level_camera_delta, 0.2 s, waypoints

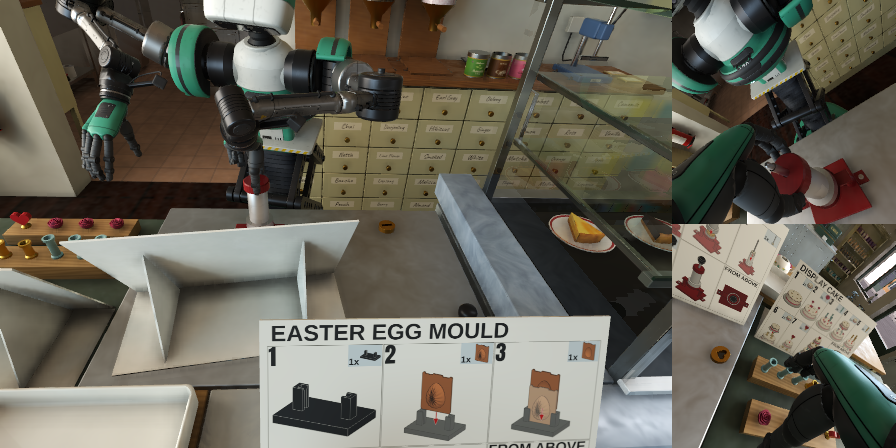R -473 432 767, 0 100 0, -17 0 -99, 96, tips 15 -12 123, 21 106 124, 4 106 125, -13 107 122, -28 104 102. L -154 421 698, -1 100 0, 14 1 -99, 48, tips 18 -15 125, 24 -78 126, 6 -78 125, -10 -43 56, -22 -42 51. Base. Camera 607, 3 60 80, 100 -5 0

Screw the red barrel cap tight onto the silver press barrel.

R499500500500500500500 L499499500500553499485t498474494i498512497m500511497r500500500l501500500 B500500500
